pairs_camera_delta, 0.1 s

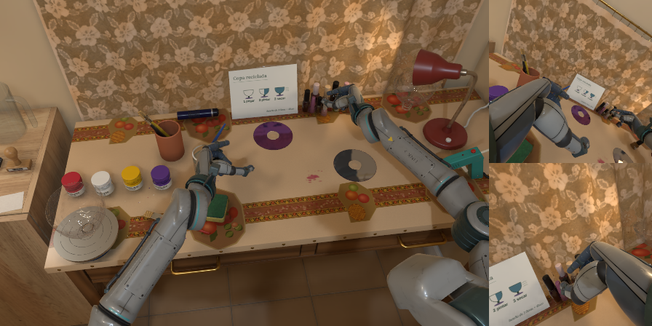R 250 -197 1224, -70 -7 71, 51 -74 44, 6, tips 15 30 122, 15 65 123, 7 36 87, -9 32 78, -18 32 70. L -19 -18 970, 77 -17 62, 57 62 -54, 53, tips 15 2 122, 16 -97 121, 7 -36 86, -9 -32 78, -18 -32 70. Camera 1654, -2 -65 -76

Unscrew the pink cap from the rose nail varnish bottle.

R: position x=-14 y=-6 z=+10 rotation rx=-0.2 ry=+0.2 rz=-0.2 grip=-1 thumb thumb_x=+0 thumb_y=+0 thumb_z=+0 index index_x=+0 index_y=+0 index_z=+0 middle middle_x=+0 middle_y=+0 middle_z=+0 ring ring_x=+0 ring_y=+0 ring_z=-1 little little_x=+0 little_y=+0 little_z=+1 | L: position x=+0 y=+0 z=+0 rotation rx=+0.0 ry=+0.1 rz=+0.0 grip=-4 thumb thumb_x=+0 thumb_y=-5 thumb_z=+0 index index_x=+0 index_y=+1 index_z=+0 middle middle_x=+0 middle_y=+0 middle_z=+0 ring ring_x=+0 ring_y=+0 ring_z=+0 little little_x=+0 little_y=+0 little_z=+1
